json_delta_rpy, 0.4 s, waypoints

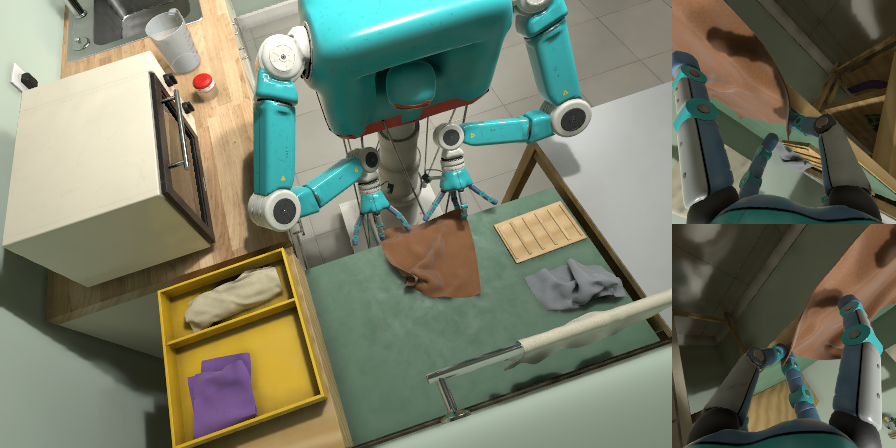R 296 -150 761, 71 -1 -71, 71 -3 71, 0, tips 0 -5 124, 76 0 122, 0 3 127, -76 0 122. L 312 72 776, 71 -4 -70, -70 5 -71, 21, tips 0 16 124, 96 0 109, 0 -18 124, -95 0 110. Base. Camera 774 -264 1773, -48 0 -88, 25 96 -14

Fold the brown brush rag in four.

{"right": {"position": {"x": 0.0, "y": -0.1, "z": 0.0}, "thumb": {"thumb_x": 0.0, "thumb_y": 20.3, "thumb_z": -14.1}, "index": {"index_x": -0.2, "index_y": 0.0, "index_z": 0.1}, "middle": {"middle_x": 0.0, "middle_y": -33.6, "middle_z": -24.5}, "ring": {"ring_x": -0.7, "ring_y": 0.0, "ring_z": 0.0}}, "left": {"position": {"x": -3.8, "y": 0.2, "z": -4.9}, "rotation": {"roll": 0.3, "pitch": 0.9, "yaw": 0.0}, "grip": 0.03, "thumb": {"thumb_x": 0.0, "thumb_y": -7.8, "thumb_z": -0.6}, "index": {"index_x": 0.2, "index_y": 0.0, "index_z": -0.1}, "middle": {"middle_x": 0.0, "middle_y": 8.1, "middle_z": -0.5}, "ring": {"ring_x": -1.1, "ring_y": 0.0, "ring_z": -1.4}}}
